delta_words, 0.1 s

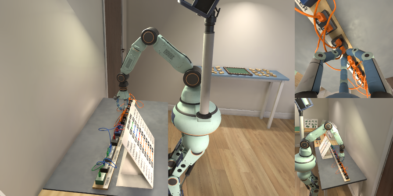R -151 753 1472, 1 100 0, -42 1 91, 16, tips 0 -15 147, 14 8 146, -15 9 146. Base. Camera 843, 2 41 91, 100 -4 0

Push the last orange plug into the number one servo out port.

R down 1 away 1 close 7t500503500i496498500m503498500 B500500500
